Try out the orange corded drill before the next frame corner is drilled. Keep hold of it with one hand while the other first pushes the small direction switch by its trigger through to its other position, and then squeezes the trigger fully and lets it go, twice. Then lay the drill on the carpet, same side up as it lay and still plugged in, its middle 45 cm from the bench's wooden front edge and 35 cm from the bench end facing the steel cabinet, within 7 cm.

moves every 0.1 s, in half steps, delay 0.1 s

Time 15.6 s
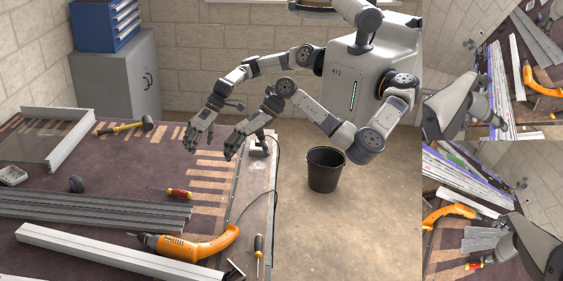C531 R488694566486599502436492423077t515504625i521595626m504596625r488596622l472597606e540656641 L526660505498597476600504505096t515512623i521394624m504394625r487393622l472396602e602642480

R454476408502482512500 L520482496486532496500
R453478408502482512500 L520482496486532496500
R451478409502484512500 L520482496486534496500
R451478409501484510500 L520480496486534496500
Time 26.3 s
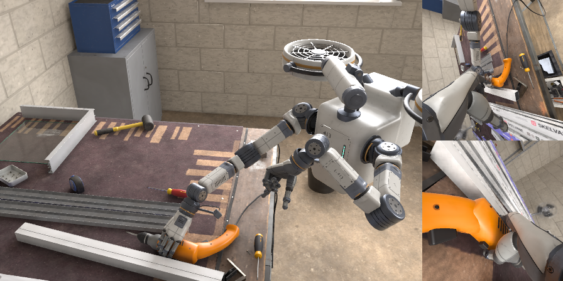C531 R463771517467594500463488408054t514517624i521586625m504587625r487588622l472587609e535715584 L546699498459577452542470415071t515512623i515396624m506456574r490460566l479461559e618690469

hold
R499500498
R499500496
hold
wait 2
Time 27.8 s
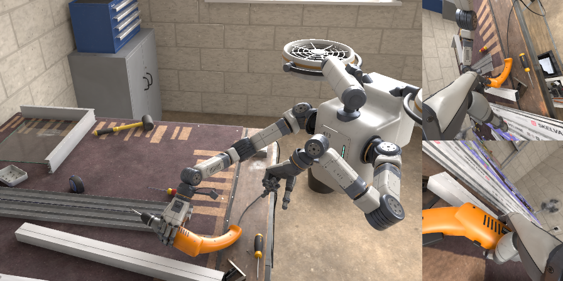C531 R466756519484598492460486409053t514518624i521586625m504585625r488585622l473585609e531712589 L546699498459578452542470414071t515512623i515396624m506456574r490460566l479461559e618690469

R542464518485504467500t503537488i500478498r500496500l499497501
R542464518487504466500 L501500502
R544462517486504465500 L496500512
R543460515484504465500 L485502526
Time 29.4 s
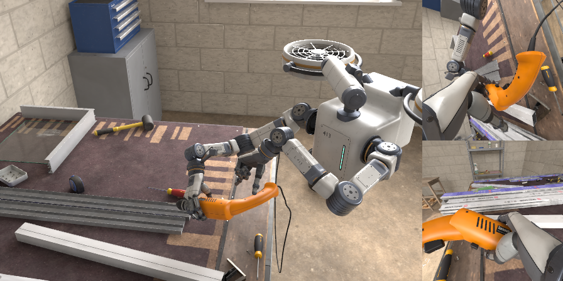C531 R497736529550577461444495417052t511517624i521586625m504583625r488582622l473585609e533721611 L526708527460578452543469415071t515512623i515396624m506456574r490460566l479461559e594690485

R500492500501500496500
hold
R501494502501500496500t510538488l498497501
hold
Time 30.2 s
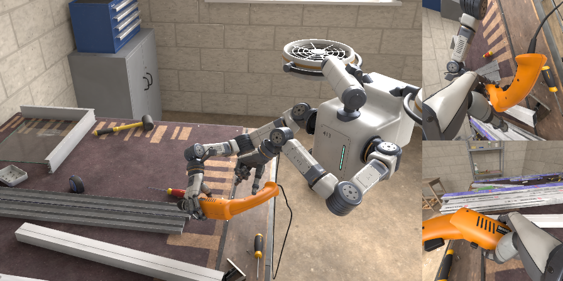C531 R497736529551577461444496417052t513517624i521586625m504583625r488581622l472584609e533721610 L526708527460578452543469415071t515512623i515396624m506456574r490460566l479461559e595690485

hold
hold
Rt510538487m500494499r499498499l500498500
hold
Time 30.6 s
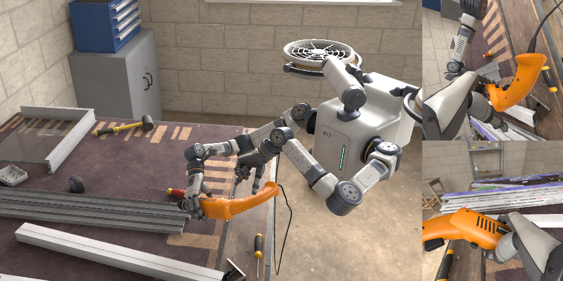C531 R497736529551577461444496417052t513517624i521586625m504583625r487581622l472584609e533721611 L527708527460578452543469415071t515512623i515396624m506456574r490460566l479461559e595690485

hold
hold
hold
hold
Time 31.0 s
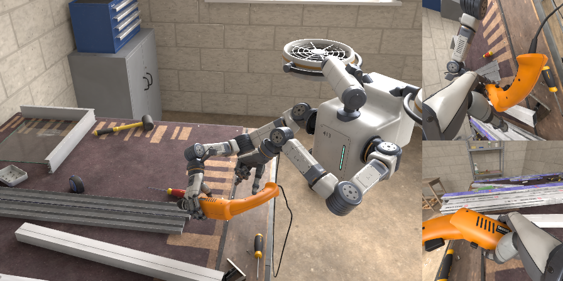C531 R497736529551577461444496417052t513517624i521586625m504583625r487581621l473584609e533721611 L527708527460578452543469415071t515512623i515396624m506456574r490460566l479461559e595690485

hold
hold
hold
hold
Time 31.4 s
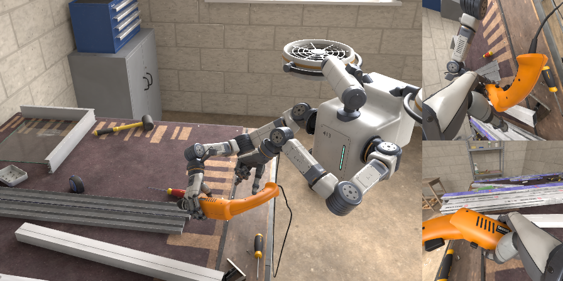C531 R497736529551577461444496417052t513517624i521586625m504583625r487581621l473584609e533721611 L527708527460578452543469415071t515512623i515396624m506456574r490460566l479461559e595690485

hold
hold
hold
hold
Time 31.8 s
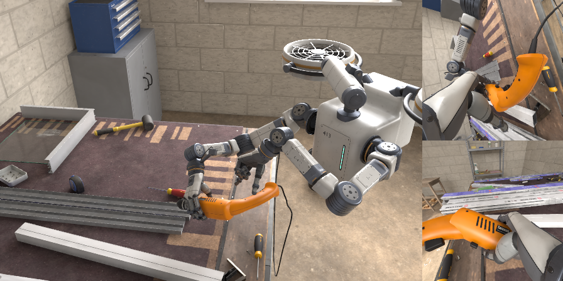C531 R497736529551577461444496417052t513517624i521586625m504583625r487581621l473584609e533721611 L527708527460578452543469415071t515512623i515396624m506456574r490460566l479461559e595690485

Rt510538487r501498500l498498500 L495506497497502497500
L487514494494502494500
L482520491488502489500
Rl498501500 L479524488485502488500
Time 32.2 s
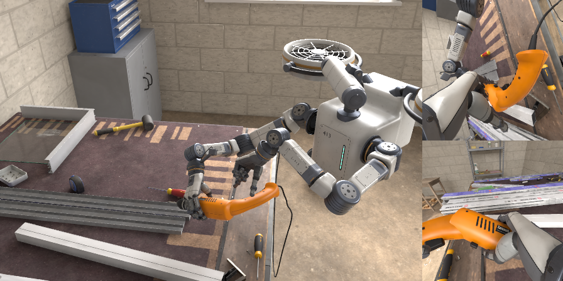C531 R497736529551577461444496417052t513517624i521586625m504583625r487581621l472583609e533721611 L524711525463577448540463416071t515512623i515396624m506456574r490460566l479461559e593689487

L477526489487504487500
L475526489487504487500
Rt511538487r500498500l499498501 L477526489487502487500
L481524487489502491500
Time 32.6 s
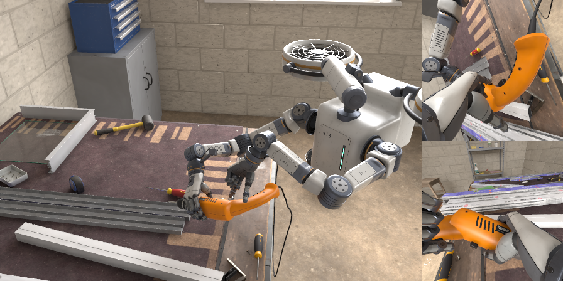C531 R497736529551577461444496417052t513518624i521586625m504583625r487581621l471585609e533721611 L519717522470575441534451420071t515512623i515396624m506456574r490460566l479461559e588688492

L485520488494502496500
R503492501501500496500m499494499r500499500l500497501 L489518491497500499500
L491516497
L488512502
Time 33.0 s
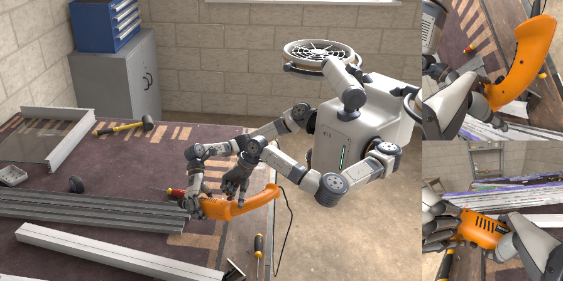C531 R497736529552576461444496417052t515517624i520586625m503583625r487581621l471584609e533721611 L516721520472574439532448421071t515512623i515396624m506456574r490460566l479461559e587689494

L489506506
L489504510
L487504513i499495498
L487504513i498493497
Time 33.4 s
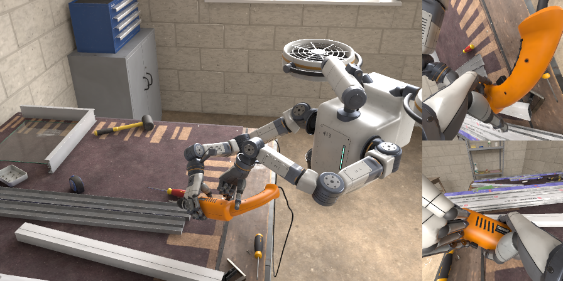C531 R497737529551577461444496417052t514517624i520586625m503583625r487581621l471584609e533721611 L513723522472574439532448421069t515512623i517400626m506456574r490460566l479461559e585689497

L487504513i498491497
Rt510538487m501495499l501498500 L487506513i497490496e495492510
L489506512i497489496e494484508
L490504514i497488495e493486511
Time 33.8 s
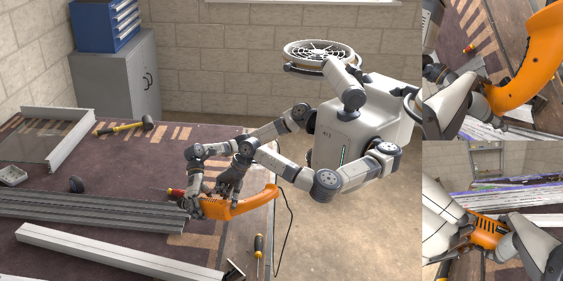C531 R496737530551577461444496417052t512517624i520586625m503583625r487581621l472585609e533721611 L511724523472574439532447421069t515512623i517400626m506456574r490460566l479461559e584687499

Rt506537488m501492499r500495500l501496501 L491500511i497487495
Li496486494
Rr501497500 Li495485493
R507492496i500482498m501494499r501501500 Li494486493
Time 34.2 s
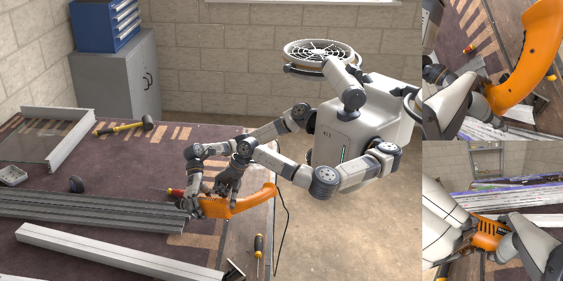C531 R496736530551577461444496417052t507515624i520583625m504581625r487580622l472586609e533720611 L510724524472574439531447421070t515512623i517397625m506456574r490460566l479461559e583687500

Li494486493
Rt512539488i500484498r500499500 Li494486493
Rm500495499r500496500 Li493486493
Rt510539489i500482498m500494499l501495501 L496498506i493486493
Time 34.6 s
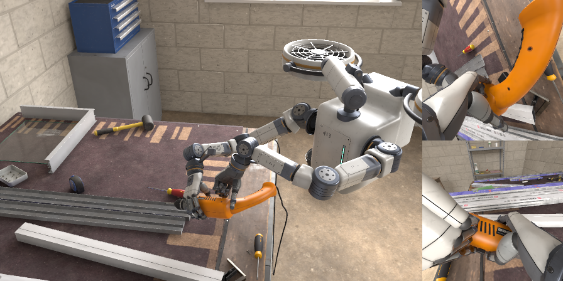C531 R496737530552577461444496417052t507515624i520583625m504581625r488580622l472586609e532720611 L510724524472574439531447421071t515512623i517396625m506456574r490460566l479461559e583687500

Rr500499500 Li493486492
Rr500501500
L494498508i493487493
Rr500498500 L491500511i492487493
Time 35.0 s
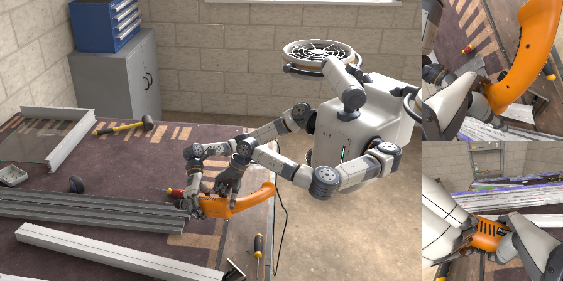C531 R496736530552576461444496417052t506515623i520583625m503581625r487581622l472587608e532720611 L510725524472574439531446421072t515512623i516395624m506456574r490460566l479461559e583687500

L487500513e496490508
Re499494498 L485502513i492486492e496486508
Le496492508
Li491485491
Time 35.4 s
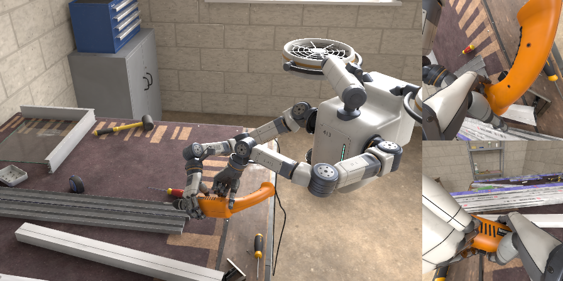C531 R495737530551577461444495417052t504515623i520582625m503581625r487580622l471588608e532720611 L509725525473574439530446421071t515512623i517396625m506456574r490460566l479461559e583685502

Rt513540489r500499500
Li490484491m500500501
Lt500498501i492489494
L502494506t500495501i497497498
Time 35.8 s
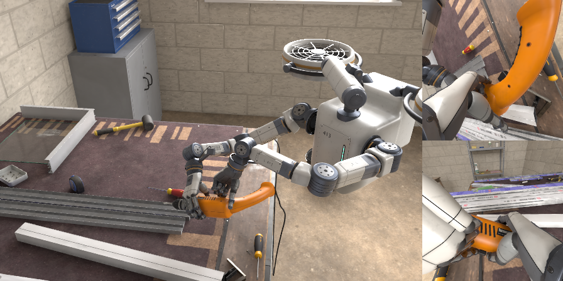C531 R495737530551577461444495417052t504515623i520582625m503581625r487580622l471588608e532720611 L509725525472574439530446421070t515512623i517397625m506456574r490460566l479461559e583685502

L516488503i498499499e512488479
L531486504506496504500t500496501i498502500
L542488505511498503500t500494502i499507501m500500499r500500499l500500499
L544494504516498503500t500490502i500513502m500500497r500500497l500500497
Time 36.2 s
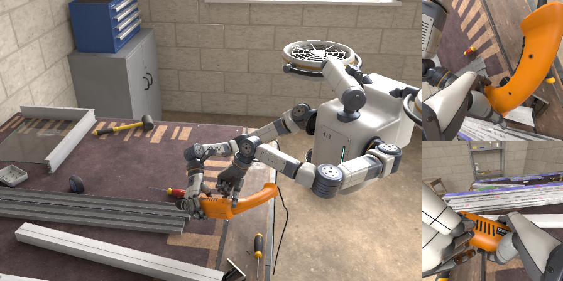C531 R497736529552576461444496417052t508516624i520583626m504581625r487580622l472585609e532721611 L515723526471576442531450419062t515506625i515402625m506456575r490460566l479461559e586684495

Rt507539488l500498501 L540500506518498503500t500490502i500512502
L537504504517498501500t500503498i500495499m500500501r500500501l500500501
L534508499513500500500l500500502
L528510495508500499500
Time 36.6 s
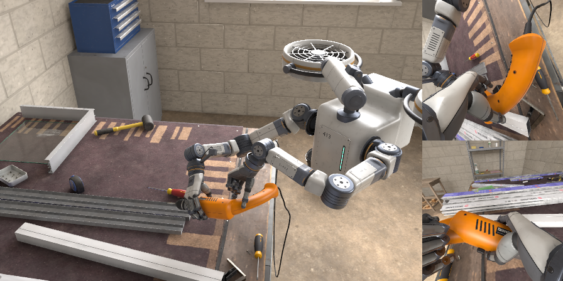C531 R497736529552576461444496417052t508516624i520583626m504581625r487580622l472587609e532721611 L523725527470582451533461414057t515502625i515405626m506456574r490460565l479461559e592687488

Rt506539489r501500500 L522508491l500500501
L516506492
hold
Rt506539489r500498499l501496501
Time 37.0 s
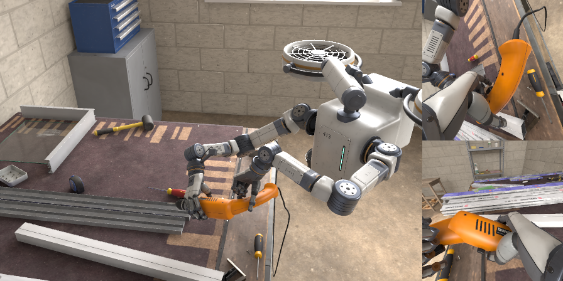C531 R497736529552576461444496417052t507516624i520583626m504581625r488581622l472587609e532721611 L526726526471583452533462413061t515505624i515402625m506456574r490460566l479461559e595689485

hold
hold
Rt505539489m501494499r500499500
hold
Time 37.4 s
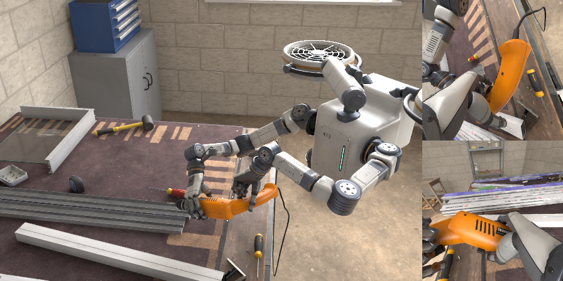C531 R497736529552576461444496417052t507515624i520583626m504581625r488580621l472587609e532721611 L526726526471583452533462414061t515505624i515402625m506456574r490460566l479461559e594689485

hold
hold
hold
hold
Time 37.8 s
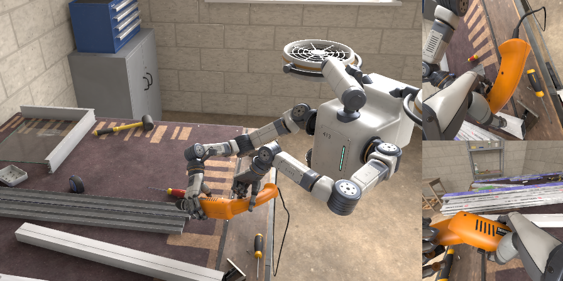C531 R497736529552576461444496417052t507515624i520583626m504581625r488580622l472588608e532721611 L526726526471583452533462414061t515505624i515402625m506456574r490460566l479461559e594689485

Rt504539489r500498500
Lt500486500i500513500
hold
Lt500487500i500512500
Ri501482498r501500500 Lt500487500i500503500
Lt500487500i500499500
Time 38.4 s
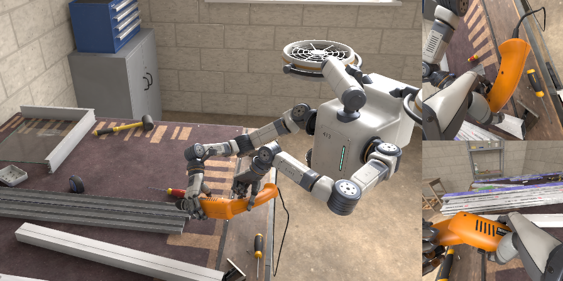C531 R497736529552576461444496417052t506515624i520583626m504581625r488580622l472588608e533721611 L526726526471583452533462414040t515490624i515414625m506456574r490460566l479461559e594689485

Lt500501500i500502500
Rr500497500 Lt500490499i501519499m500500498r500500499l500500499
Lt501476496i503534495m500500497r500500497l500500497
Lt503463490i504540490m500500497l501500497
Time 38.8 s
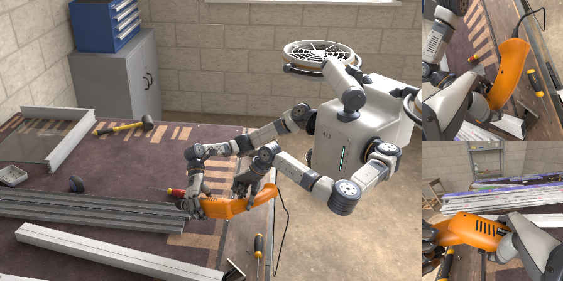C531 R497736529552576461444496417052t506515624i521583626m504581625r488580622l472588608e532721611 L526726526471583452533462414034t515486624i515418625m506456573r490460565l478461559e594689485

Rr500501500 Lt502463490i503533491m500500497r500500497
Lt503460487i504535488m500500497r500500497l501499498
R500492500501500497500 Li504536488m500500497l501499498
Rt504539489r500496499 Lm500500497r500500497l500500498
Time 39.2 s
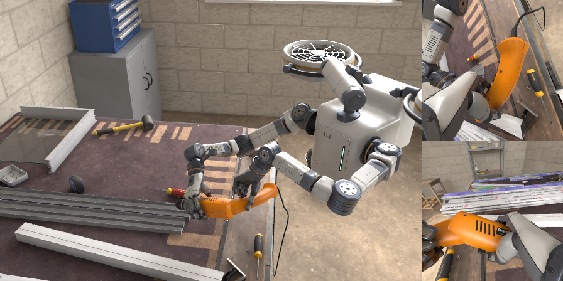C531 R497736529552576461444496417052t506515624i521583626m504581625r488581622l472588608e532721611 L526726525471583452533461414028t515482624i516423625m506456569r490460561l479460555e594688485

Lm500500497l500500498
Rr500498500 Lm500500497r500500497l500500498
R503494501r500501500
Lt503470492i505528493m500500498
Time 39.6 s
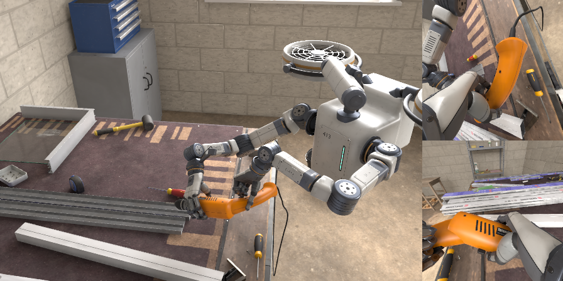C531 R497736529552576462444496417052t506515624i521583626m504581625r488580622l472588608e532721610 L526726525471583452532461414028t514483624i513423625m506456565r491460558l479460553e594688485

Rr500498500 Lt501490499i502510499m500500501r500500501
Rr500496500 Lt500501500i500499500l500500501
Lt499503500i498497500
Rr501500500 Lt500503500i499498500
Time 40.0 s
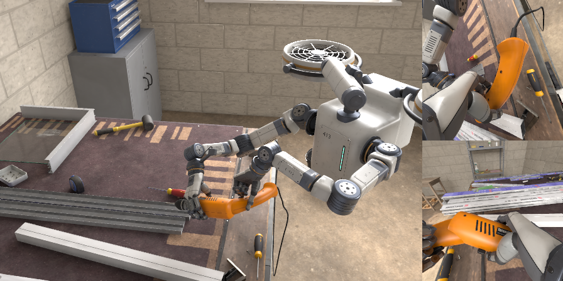C531 R497736529552576461444496417052t506515624i521583626m504581625r488580622l472588608e532721611 L526726526471583452532461414036t514487624i514417625m506456566r491460559l479460553e594688485

Lt500514499i500489500m500500504r500500503l500500502
Lt501514499i501488499m500500506r500500504
Rr500498500 Lt501509499m500500506r500500504
Lt500492500i501505500m500500505r499500505l500501505
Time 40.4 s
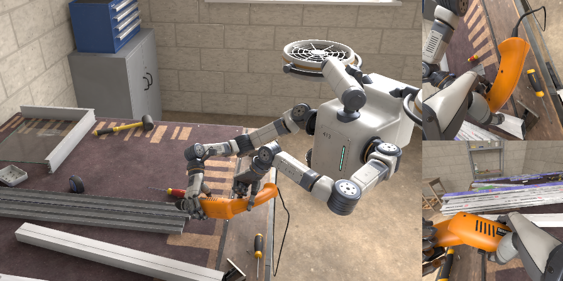C531 R497736529552576461444496417052t505515624i521583626m504581625r489581622l473588608e532721611 L526726526471583452533462414052t514499624i514407625m506456570r491460561l479460555e594689485

Lt500486501i501515501
Lt500486501i501515501
Lt500489500i500502500
Lt501500500i501500500
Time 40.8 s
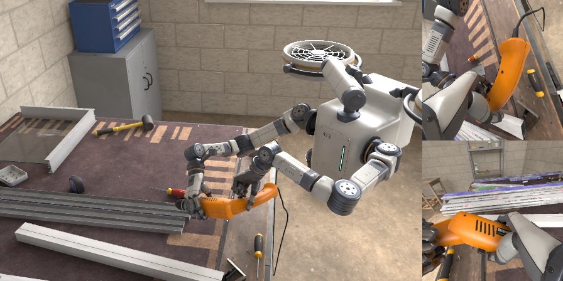C531 R497736529552576461444496417052t506515624i521583626m504581625r488580622l473588608e532721611 L526726526471583452533462414037t515488625i515415626m506456574r490460566l478461560e594689485

Lt501489499i501515499m500500498r500500498l501500499
Lt502476495i503532495m500500497r500500497l501500497
Lt503464490i504541490m500500497
Li503534491m500500497r500500497l501500497
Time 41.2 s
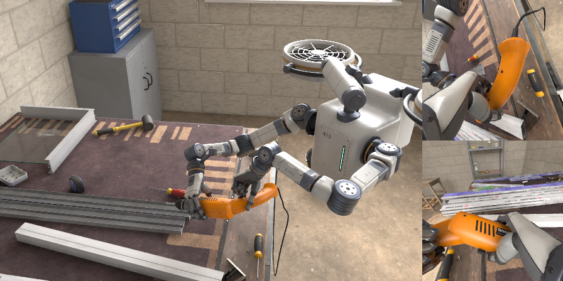C531 R497736529552576461444496417052t505515624i521582626m504581625r488580622l473588608e532721611 L526726525471583452533462414029t516483624i516422625m506456572r490460564l479461558e594689485

Rr500499500l500495501 Lt503461488i504537488m500500497r500500497
Lt503462488m500500497r500500497l501499498
Lm500500497r500500497l500500498
Lm500500497l500500498
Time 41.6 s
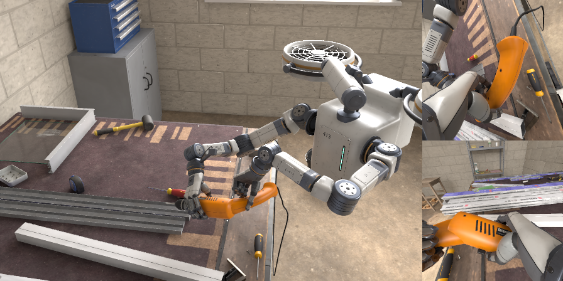C531 R497736529552576461444496417052t505515624i521582626m504581625r488580622l473587608e532721611 L526726525471583452533461414027t516482624i517422625m506456568r490460561l479460555e594688485

Lm500500497r500499497l500500498
hold
Lt501478495i500521495r500500499
Lt500498500i500502500m500500501r500501501l500500501
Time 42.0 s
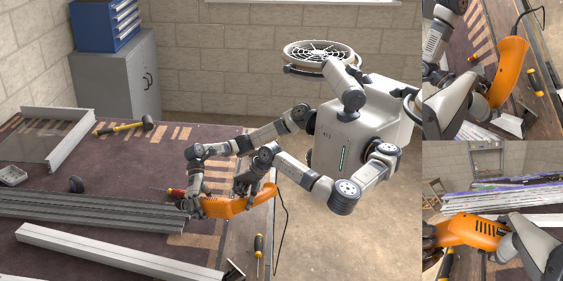C531 R497736529552576461444496417052t505515624i521582626m504581625r488580622l473587608e532721611 L526726525471583452533461414027t516482624i517422625m506456565r490460558l479460553e594688485

Lt500502500i501498500
Lt500503500i501497500r500500501
Lt500508499i500496500m500500502r500500502l500500502
Lt500518499i500487500m500500505l500500503
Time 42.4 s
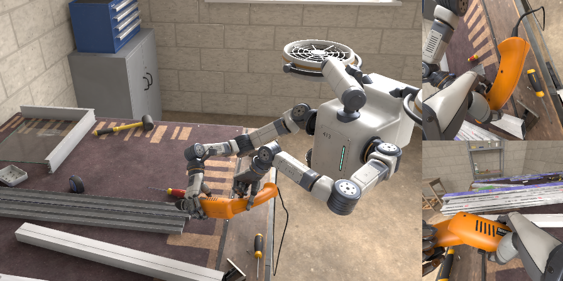C531 R497736529552576461444496417052t505515624i521583626m504581625r488580622l473588608e532721611 L526726526471583452533462414037t516487624i517414625m506456566r490460559l478460554e594689485

L502498499i499486500m500500506r500500502l500500503
Rm501494499l499494501 Lt500508500i499492499m500500505r500500502l500500503
Lt500500501i499503500m500500503r500500502
Lt499497501i499505500r500500502
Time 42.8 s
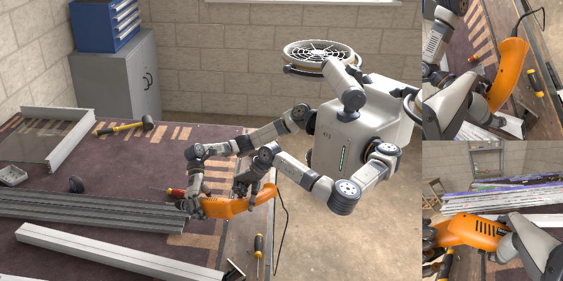C531 R497736529552576461444496417052t505515624i521583626m504581625r488581622l472586608e532721611 L526726526471583452533462414059t516503624i516402625m506456573r490461562l478460557e594689485

Rl500499501 Lm500500501r500500502l501500501
Lt500499500r500500502l501500501
Rl500497501
Rl499493502 Lr500499501l500500501
Lr500499501
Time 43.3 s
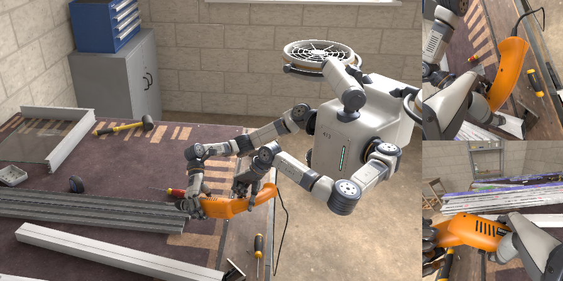C531 R497736529552576461444496417052t505515624i521582626m505581625r488581622l472588608e532721611 L526726526471583452533462414055t515501624i515406625m506456574r490460565l479461559e594689485

L501492504
L501478508
L499460515
L499442522
